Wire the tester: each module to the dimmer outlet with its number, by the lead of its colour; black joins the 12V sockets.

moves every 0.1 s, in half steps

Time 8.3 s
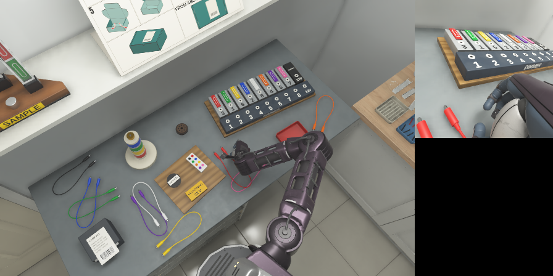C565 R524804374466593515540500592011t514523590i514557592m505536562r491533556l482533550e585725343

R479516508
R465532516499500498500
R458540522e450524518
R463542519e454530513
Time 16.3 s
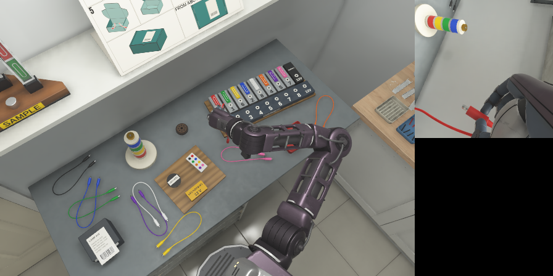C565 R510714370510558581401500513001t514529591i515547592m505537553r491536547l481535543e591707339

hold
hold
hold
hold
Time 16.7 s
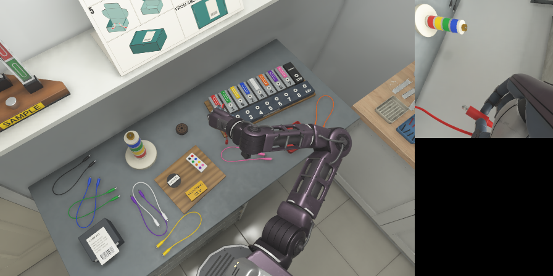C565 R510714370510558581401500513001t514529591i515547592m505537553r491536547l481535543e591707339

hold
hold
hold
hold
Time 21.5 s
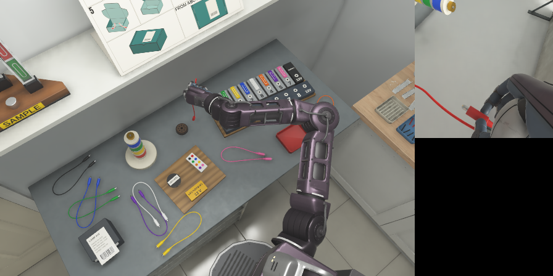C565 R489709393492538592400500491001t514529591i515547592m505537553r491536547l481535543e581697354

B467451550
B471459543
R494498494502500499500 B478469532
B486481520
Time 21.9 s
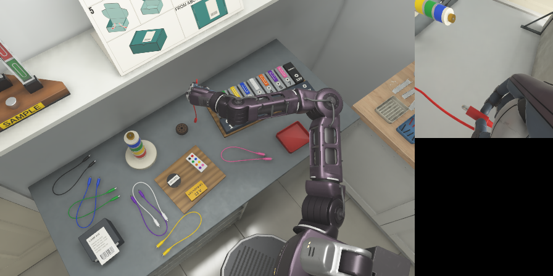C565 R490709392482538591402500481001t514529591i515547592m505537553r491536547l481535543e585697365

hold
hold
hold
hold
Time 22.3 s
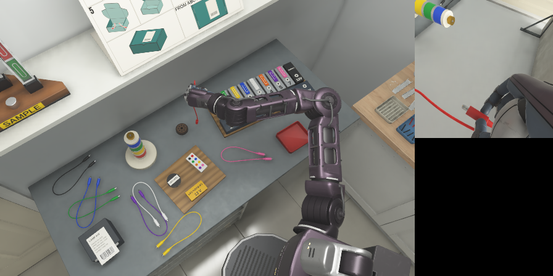C565 R488709391481537591402501480001t514529591i515547592m505537553r491536547l481535543e585697366

hold
hold
hold
hold
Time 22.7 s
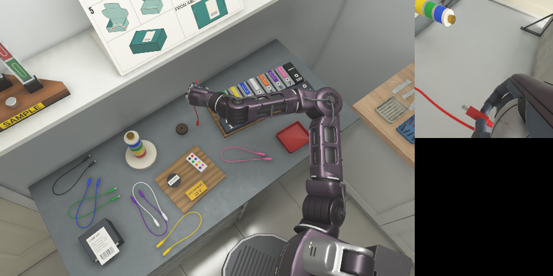C565 R489709392481537591402500480001t514529591i515547592m505537553r491536547l481535543e585697366

hold
hold
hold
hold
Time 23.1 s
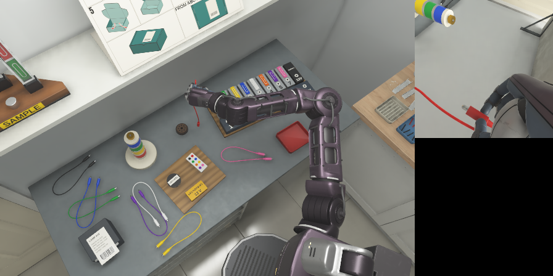C565 R489709391481537591402500480001t514529591i515547592m505537553r491536547l481535543e585697366

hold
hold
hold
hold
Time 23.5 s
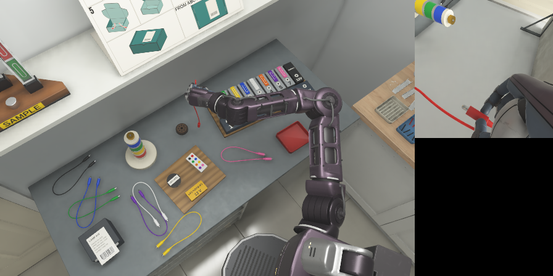C565 R489709391481537591402500480001t514529591i515547592m505537553r491536547l481535543e585697366

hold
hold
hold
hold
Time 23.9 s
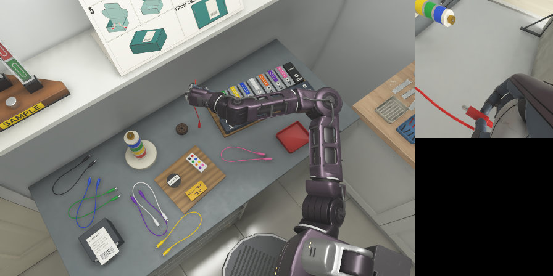C565 R489709391481537591402500480001t514529591i515547592m505537553r491536547l481535543e585697366

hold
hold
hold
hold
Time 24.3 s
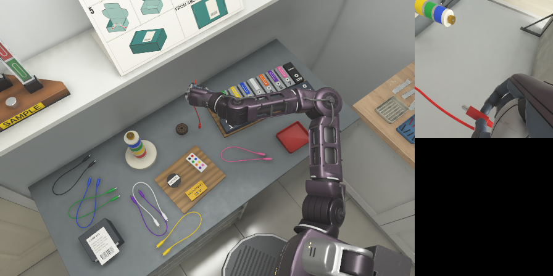C565 R489709391481537591402500480001t514529591i515547592m505537553r491536547l481535543e585697366

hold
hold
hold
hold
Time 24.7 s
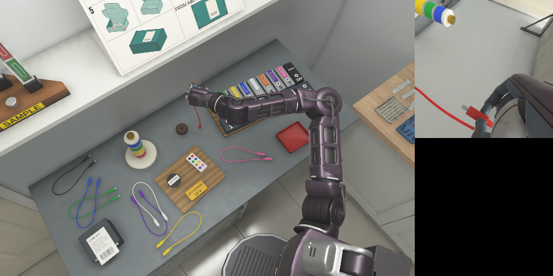C565 R489709391481537591402500480001t514529591i515547592m505537553r491536547l481535543e585697366

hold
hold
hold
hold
R501514495
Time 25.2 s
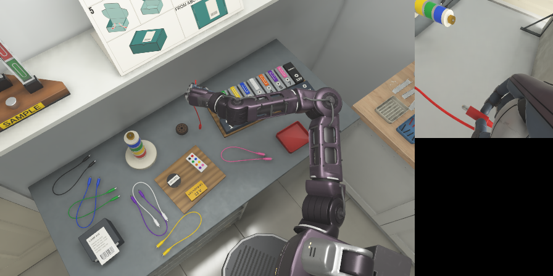C565 R489709391481537591402500480001t514529591i515547592m505537553r491536547l481535543e585697366

R504532495
R509566495
R513590499
R522604515
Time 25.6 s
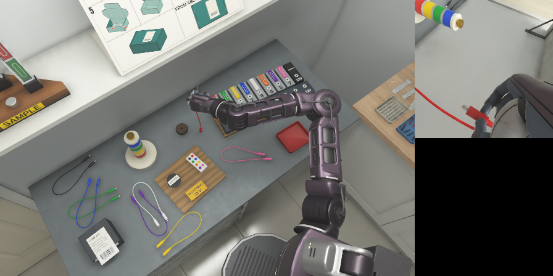C565 R490717391481537591402500480001t514529591i515547592m505537553r491536547l481535543e587702367

R528602537498500501500
R536596562
R543594577
R549600585
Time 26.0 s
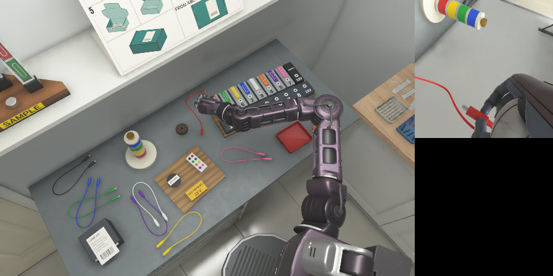C565 R496739401481538591402500480001t514529591i515547592m505537553r491536547l481535543e593711368

R550606582
R549610580
R548612578
R545612573
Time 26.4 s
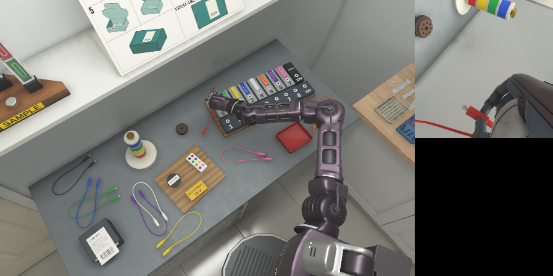C565 R506759417481538591402500480001t514529591i515547592m505537553r491536547l481535543e597718367

R542612564
R529610546
R517608525
R504596507
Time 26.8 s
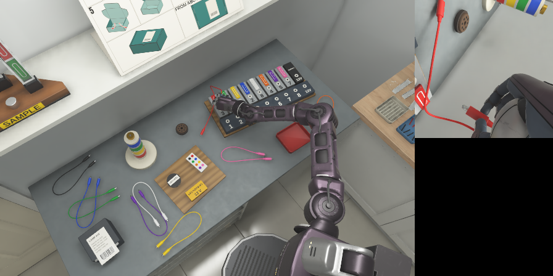C565 R512780427481538591402500480001t514529591i515547592m505537553r491536547l481535543e592724368

R499580498
R498552497
R498532497
hold
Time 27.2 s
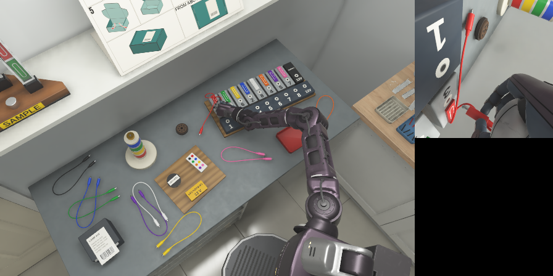C565 R512792428481538591402500480001t514529591i515547592m505537553r491536547l481535543e587730368

hold
R501498497
hold
R501498497
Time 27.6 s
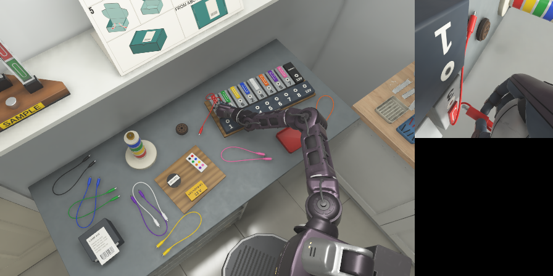C565 R512793428481538591402500480001t514529591i515547592m505537553r491536547l481535543e586730368

R501502497
R503508498
R505514497
R503516498
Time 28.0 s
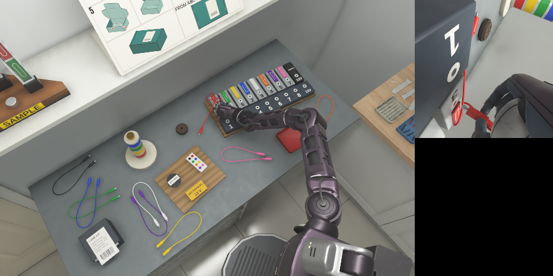C565 R512794428481538591402500480001t514529591i515547592m505537553r491536547l481535543e586731368

R501514497
R499508498
R499506498
R501504497
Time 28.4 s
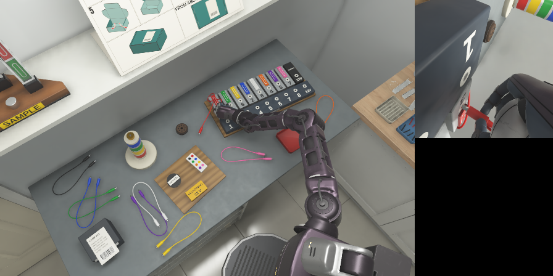C565 R513797428481538591402500480001t514529591i515547592m505537553r491536547l481535543e585732368

R501504497
hold
hold
hold
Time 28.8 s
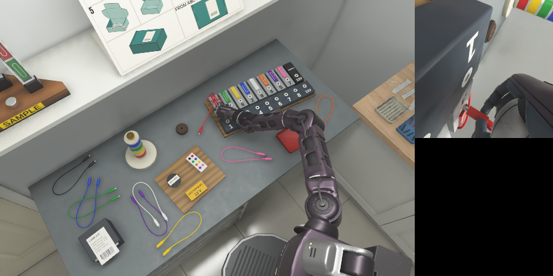C565 R513797428481538591402500480001t514529591i515547592m505537553r491536547l481535543e585733368

R500506496
R499510494
R501516495
R502520496
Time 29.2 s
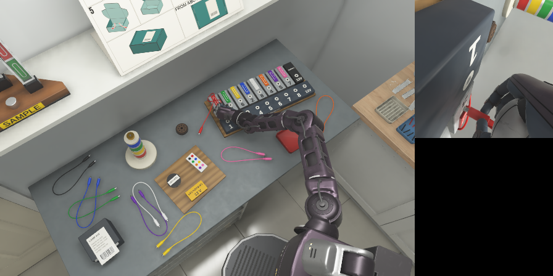C565 R512797427481537591402499480001t513529590i515548592m505537553r491536547l481535543e584733368

R506522499
R506522499
R507524500
R507526500
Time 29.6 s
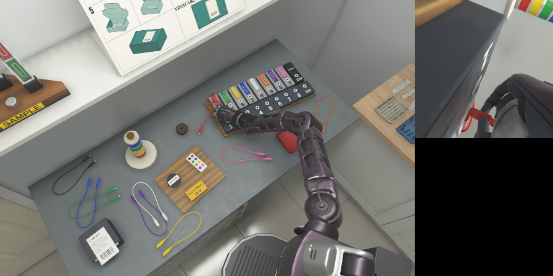C565 R513800427481537591402499480000t512531590i515549592m505537553r491536547l481535543e583735367

R507522500
R508516498
R505510497
R504506495t505518489i505480486e497494502
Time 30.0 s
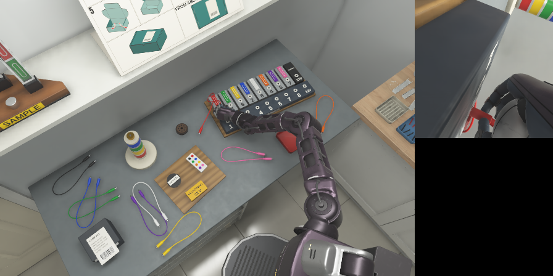C565 R513800428481537591402498480000t512531590i515549593m505537553r491536547l481535543e583735367

R502500496t502507497i502492496
R501494495501500497500t500499500i500501500
R502492496t500497500i500503500
R502492499t500495500i499505500
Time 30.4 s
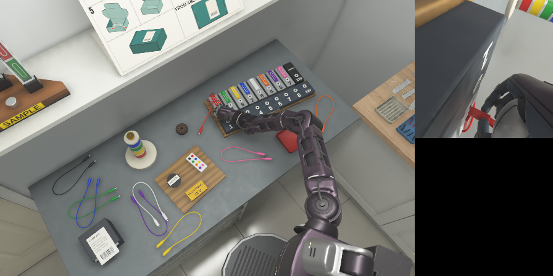C565 R513799428481538591402500480003t512529590i515552593m505537553r491536547l481535543e583733368

R500486500t501491501i499507499m500499504r500498502l500500502
R498480501t502494500i499506498m500499506r500499503l501498504
R497474499t502497500i500503499m500499506r500498506l500499503
R497472499i500500499m500500505l501498503
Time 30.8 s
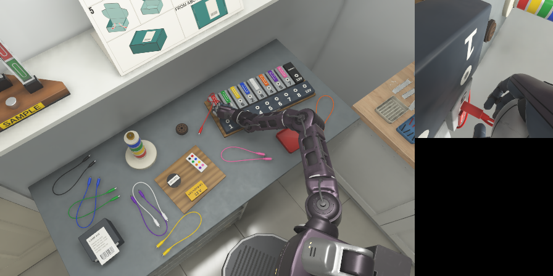C565 R513797428481538591402500480012t513523590i514558591m505536558r491535551l482533546e584732368

R499478498i500499500m500500504r500500503l501499502
Ri500499500r500500502l501499502
Rr500500502
Rl500500501
hold
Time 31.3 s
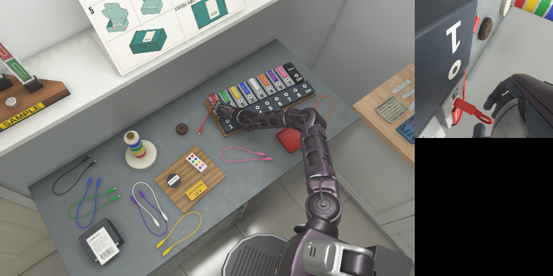C565 R513794428481537591402500480012t514523590i514557591m505536562r492534555l482532549e586731368

R501494490l500501501
R505484476
R508466465
R508446458
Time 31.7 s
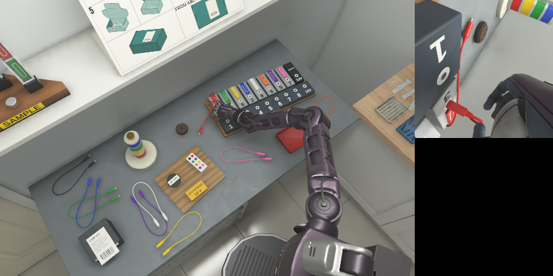C565 R513790424481538591402500480012t514523590i514557591m505536562r492534555l482533550e589729368

R508436465
R504440479
R497432490497502499500
R489412490495506499500
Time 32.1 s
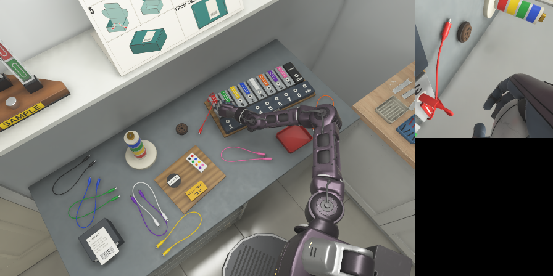C565 R514778421482538591402500481012t514523590i514557591m505536562r492534555l482533550e596724367

R470402473486512499500
R449416449474522499500
R429444426461532497500
R416470412454538497500
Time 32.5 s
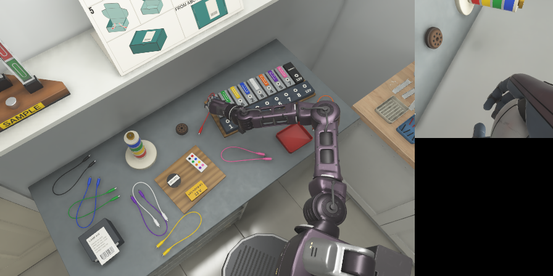C565 R505765411496554584400498496012t514523590i514557591m505536562r492534555l482533550e594719368

R412486408451540499500e388464507
R411490406449542504500e383460501
R413488410448542507500
R414490409449542511500
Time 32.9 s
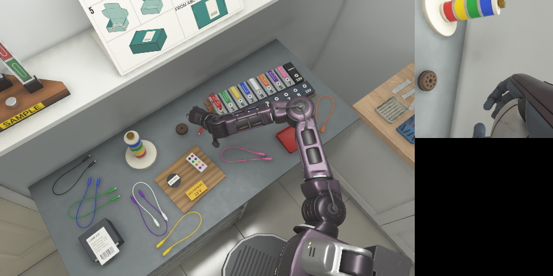C565 R491764396512576564402499520012t514523590i514557591m505536562r492534555l482533550e573713369

R414492409451542515500
R416494408453542518500
R417494409455542522500e412498473
R417496409457542525500e419496469
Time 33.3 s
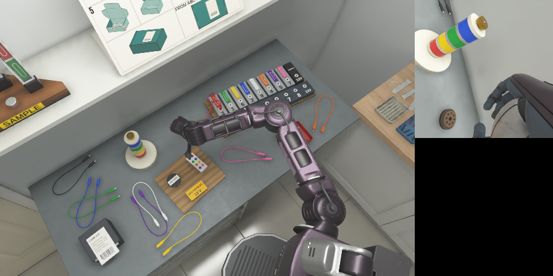C565 R473763376515594529413499549012t514523590i514557591m505536562r492534555l482533550e555712364

R419498408456542528500
R419498408458542531500
R421498409462542534500
R420500407464542537500
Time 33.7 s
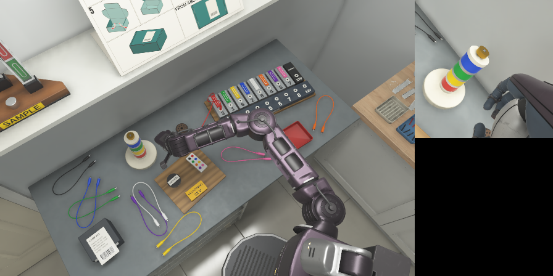C565 R457763358500600501430499572012t514523590i514557591m505536562r492534555l482533550e541713358

R423502408467542538500
R428506412469540539500e449524465
R438506425476534535500e455520466
R455506443483524526500e469512474
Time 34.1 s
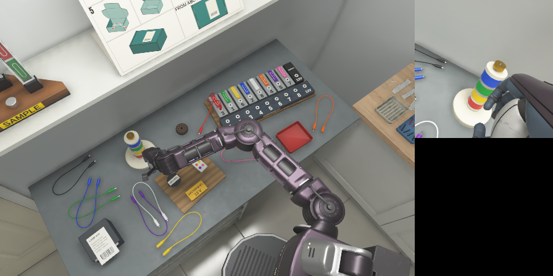C565 R442764343475596485450500586012t514523590i514557591m505536562r492534555l482533550e531717351

R475504466491514517500e479510484
Re492504493
R500500496499502503500
R501498497
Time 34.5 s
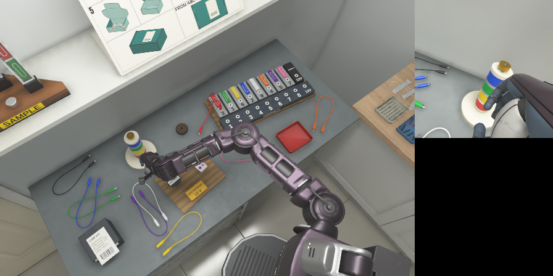C565 R440765340470594484453500588012t514523590i514557591m505536562r492534555l482533550e529718349

hold
B501501500
B506506500
B517515500
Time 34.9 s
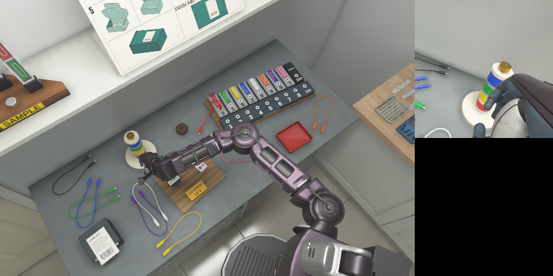C565 R439764339469594484453500589012t514523590i514557591m505536562r492534555l482533550e528718349

B529526500
B538535500
B542539500
B542539499
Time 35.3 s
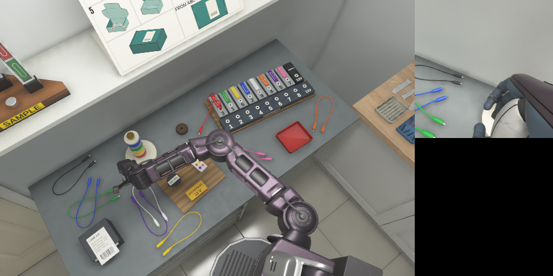C565 R418765332470594484453500588012t514523590i514557591m505536562r492534555l482533550e509718343

B537534499
B528526499
B517515500
hold
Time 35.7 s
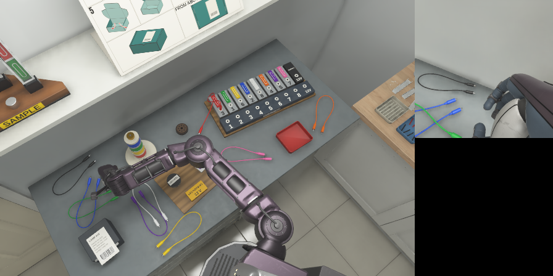C565 R404765328470594484454500589012t514523590i514557591m505536562r492534555l482533550e495718338

hold
hold
hold
hold
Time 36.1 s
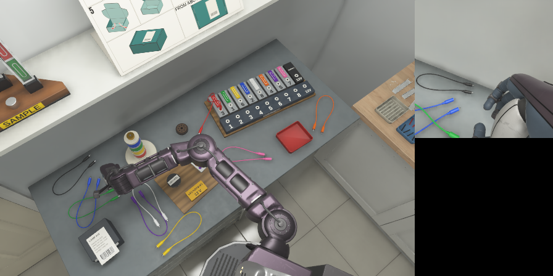C565 R406764329469594484454500589012t514523590i514557591m505536562r492534555l482533550e495718338

hold
hold
hold
hold
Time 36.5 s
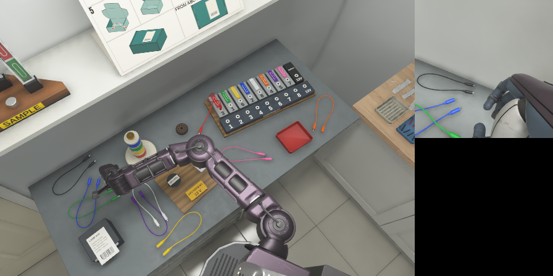C565 R406765329470594484454500589012t514523590i514557591m505536562r492534555l482533550e494718338

hold
hold
R501516497
R501540497
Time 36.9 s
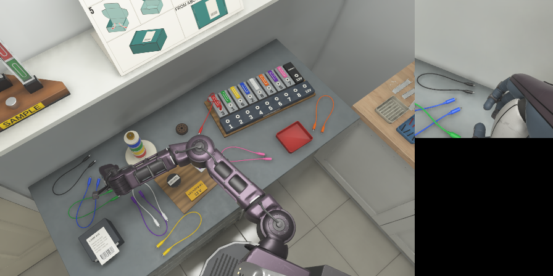C565 R406766329470594484454500589012t514523590i514557591m505536562r492534555l482533550e494719338

R502586496
R500624496
R502654496e487580478
R501652497e487578470
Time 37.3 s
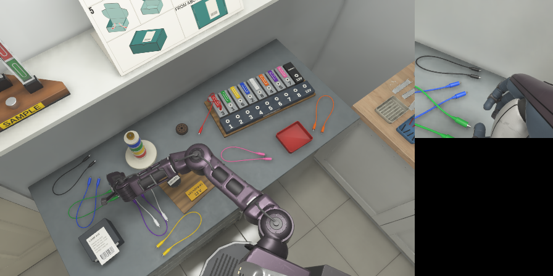C565 R405790329470594484454500589012t514523590i514557591m505536562r492534555l482533550e493730336

R502624496e491562473
R502584496
R502540499
hold
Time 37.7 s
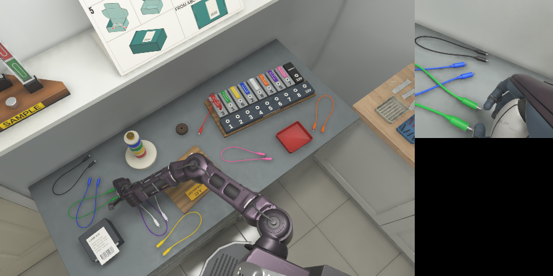C565 R406805329470594484454500589012t514523590i514557591m505536562r492534555l482533550e492740332

R501500497
hold
hold
hold
R493508492
